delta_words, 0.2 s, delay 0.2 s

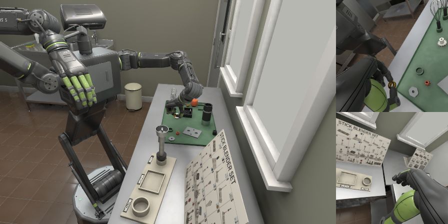R -263 280 564, 0 100 0, 78 0 -63, 96, tips 15 -12 123, 21 106 124, 4 106 125, -13 107 122, -28 104 102. L 55 557 892, 1 100 2, 79 1 -61, 6, tips 18 -31 106, 18 -60 108, 6 -44 67, -10 -42 59, -22 -41 54. Base. Camera 721, 2 51 86, 100 -3 0

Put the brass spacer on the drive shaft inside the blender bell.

R left 1 up 1 L left 25 up 36 near 84 ccw 17 close 3t500499499i501504499m500500500r500500500l501501501 B500500500
